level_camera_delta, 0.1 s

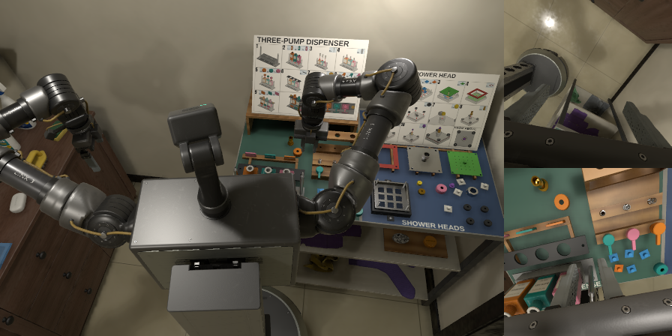R 147 1034 830, -1 100 -1, 99 1 -16, 30. L -543 891 725, 0 100 0, -17 0 99, 110. Base. Camera 2057, -4 81 59, 100 6 0

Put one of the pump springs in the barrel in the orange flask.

R530530528501500500500 L500500500 B500500500
